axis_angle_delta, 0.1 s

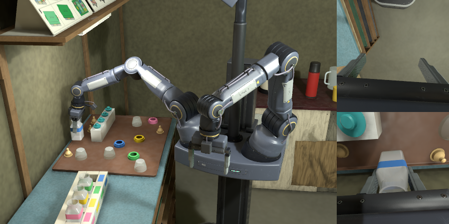R 44 -813 93, 4 -15 -99, 96 27 0, 54. L 445 14 280, 0 0 -100, 0 100 0, 110. Base. Camera 1516 304 988, -84 -34 -41, -37 93 -1

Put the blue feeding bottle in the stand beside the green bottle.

right position: 2.8 2.4 2.4; rotation: 0.01 0.00 1.00 8.0; gripper: 5.0
left position: 0.0 0.0 0.0; rotation: -0.82 -0.58 0.00 0.1
base: 0.0 0.0 0.0
